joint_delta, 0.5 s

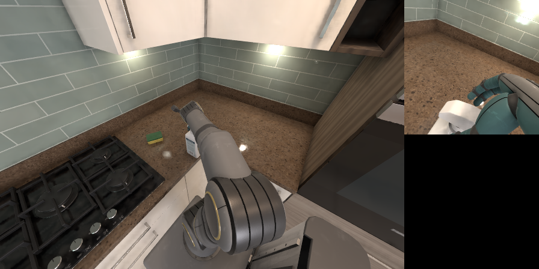R joints 16 -22 -22 125 143 -38 -98, 335 -280 209, 44 0 -90, -1 -100 -1, 55, tips 13 6 105, 18 73 105, 3 73 105. Torso joints 552. Base. Head -52 43. Camera -10 93 619, 45 -58 -68, -79 -62 0

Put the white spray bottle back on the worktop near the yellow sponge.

R501506501504496508508494t500503500i500496500m500496500 E501500
